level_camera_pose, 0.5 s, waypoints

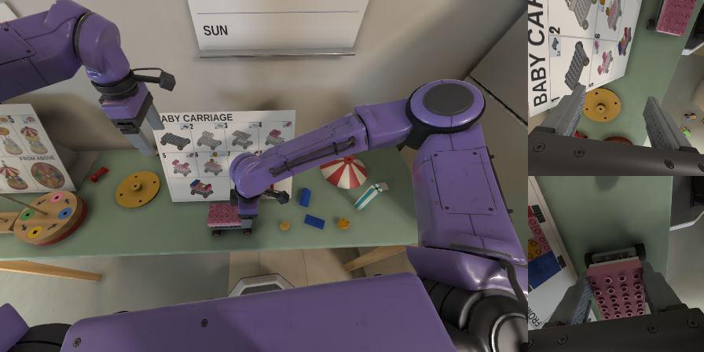R -55 541 229, -13 99 0, 5 1 -100, 63. L -273 337 338, -1 100 -1, 5 0 -100, 76. Base. Camera 617, 0 83 55, 100 0 0
R486635307487599500505501400063 L432584334499600499505500400076 B500500500

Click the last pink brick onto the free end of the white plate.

R486634307487599500505501400076 L423589336498600500498500400076
